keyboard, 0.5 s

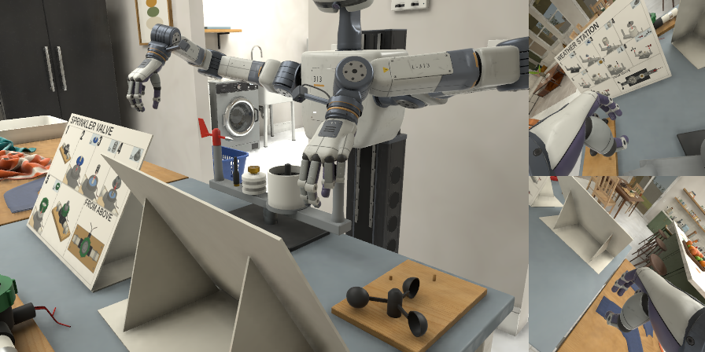R -352 164 1293, 0 100 0, -61 0 -79, 37, tips 15 21 124, 24 73 125, 7 73 125, -10 40 66, -22 39 59. L 92 264 741, -1 100 0, 53 0 85, 38, tips 15 -20 124, 24 -73 125, 6 -73 125, -10 -40 66, -21 -39 59. Camera 417, -1 29 96, 100 3 0

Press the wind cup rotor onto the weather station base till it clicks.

L> d59 f35 s97 q2 x1
